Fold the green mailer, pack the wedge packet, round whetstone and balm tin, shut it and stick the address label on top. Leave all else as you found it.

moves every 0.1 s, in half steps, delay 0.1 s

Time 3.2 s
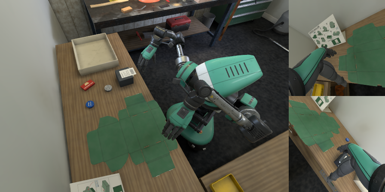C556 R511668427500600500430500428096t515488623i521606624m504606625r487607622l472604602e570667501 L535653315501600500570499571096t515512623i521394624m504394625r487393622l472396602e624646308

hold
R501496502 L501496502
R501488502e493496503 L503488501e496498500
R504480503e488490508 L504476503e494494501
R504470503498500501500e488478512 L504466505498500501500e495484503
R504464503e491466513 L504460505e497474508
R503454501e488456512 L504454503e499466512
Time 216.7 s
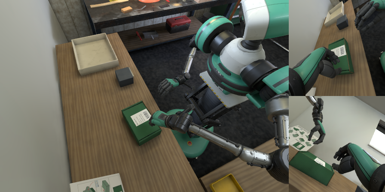C556 R532681378430547445463411471018t515530624i521563625m504563625r488564621l473566609e605664488 L524676328502600503574500432019t515470624i521436625m504436625r488436621l473434610e611615267

Rt500483500i500517500m500516500r500512501l500517500 L441536595e410510549
Rt500485500i500515500m500515500r500513500l500515500 L439538595
Ri500509500r500512500 L449544580
L463548557
L481550529
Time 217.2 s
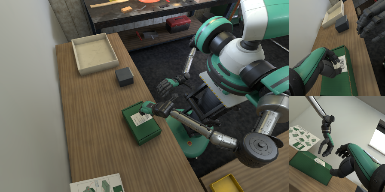C556 R532681378430547445463411472057t515511624i521583625m504583625r488581622l473587609e606665488 L512685348503600502574499432019t515470624i521436625m504436625r488436621l473434610e592618278

L495548509498500501500
R500500500 L501540497497500499500
L504532498496500497500
L501518497
hold
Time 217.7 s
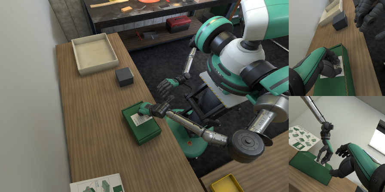C556 R532681378430546445463411471060t515509624i521584625m504585625r488585622l473587609e605665489 L510695352503600501574498432018t515470624i521437625m504438624r488436621l473434610e588623283

L505514496
hold
Lt501499500i500500501m500498502
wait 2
Lm500497502
hold
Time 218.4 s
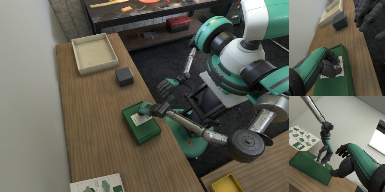C556 R533681378430546445463411471060t515509624i521584625m504585625r488585622l473587609e605665489 L510695352503600501574499432017t515469624i521437626m504438625r488436621l473434610e588623283

R497500499 Li501499500
Lm500496502
hold
R497500499
Li500498501
Lm499495503
L503502496t500506500i500492500m499489502r500494500l500495500e498492501
L501480497501500497500t500512500i500485500m499483502r500489500l500490500e501484497
L506458490503500501500t500517500i500479499m500479501r500485500l500487500e513476485
L521442474t500517500i500484500m500481499r500484500l500487500
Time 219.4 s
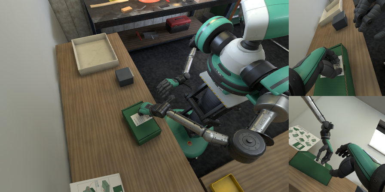C556 R532681378430546445463411471060t515509624i521584625m504585625r488585622l473587609e605665488 L510694351504600501574498432029t515474624i521430626m503429626r488431621l473429610e588622282

L541444456i500492500m501492499
L552450442m500498499l500494500
L557456433m500502500l500496499
L558458430m500502500
L559458432
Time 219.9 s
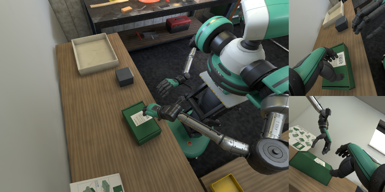C556 R532681378430546445463411471060t515509624i521584625m504585625r488585622l473587609e605665488 L519681340502600502574500432061t515491624i521415625m504414625r488416621l473415610e601616272

L559458432e584482462
L548468446e566484475
L526482470
hold
hold
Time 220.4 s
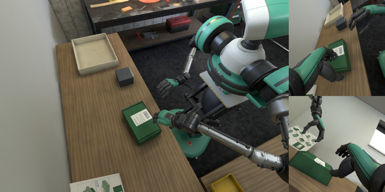C556 R532681378430546445463411471060t515509624i521584625m504585625r488585622l473587609e605664488 L531672327502600502574500432061t515491624i521415625m504416626r488416621l473414609e618613264

hold
hold
hold
hold
hold
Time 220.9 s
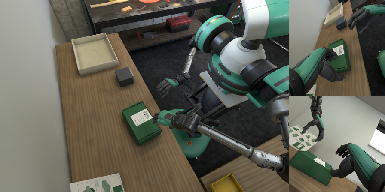C556 R532681378430547445463411471060t515509624i521584625m504585625r488585622l473587609e605664488 L531672326503600502574499432061t515491624i521415625m504416626r488416621l473414609e618613264

hold
hold
R500500500
hold
hold
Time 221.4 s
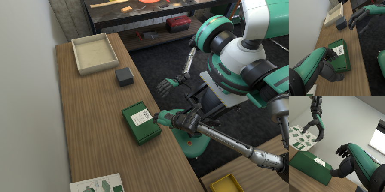C556 R532681378430547445463411471060t515509624i521584625m504585625r488585622l473587609e605664488 L531672326503600502574499432061t515491624i521415625m504416626r488416621l473414609e617613264

hold
hold
hold
hold
hold
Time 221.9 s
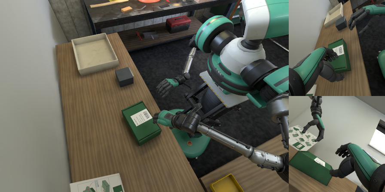C556 R532681378430547445463411471060t515509624i521584625m504585625r488585622l473587609e605664488 L531672326503600502574499432061t515491624i521415625m504416626r488416621l473414609e617613264

done
